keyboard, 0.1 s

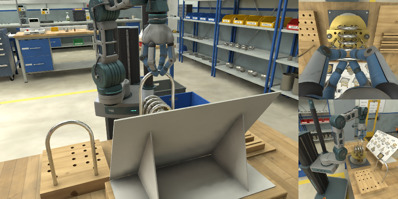R 25 221 818, 0 100 0, 91 0 -41, 16, tips 0 -19 156, 18 0 157, 0 16 157, -17 0 156. Base. Camera 561, -1 37 93, 100 2 0

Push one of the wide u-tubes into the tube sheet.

> f15 x15 index 1 0 2 middle 0 1 1
